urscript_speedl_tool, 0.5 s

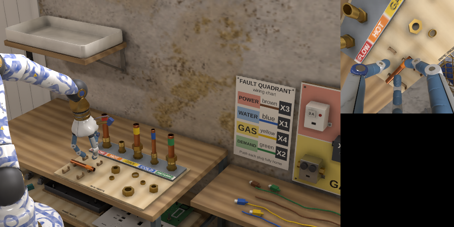R -305 921 1573, 8 99 7, -42 10 -90, 34, tips 0 -25 147, 22 13 147, -21 13 147. Base. Camera 994, -1 44 90, 100 2 0

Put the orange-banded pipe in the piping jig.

speedl(in_tool([-0.059, 0.031, -0.003, -0.13, -0.06, 0.28]), a=5)
rq_move(194)
set_thumb([0.000, 0.000, 0.000])
set_index([0.000, 0.000, 0.000])
set_middle([0.000, 0.000, 0.000])
set_base([0.000, 0.000, 0.000])
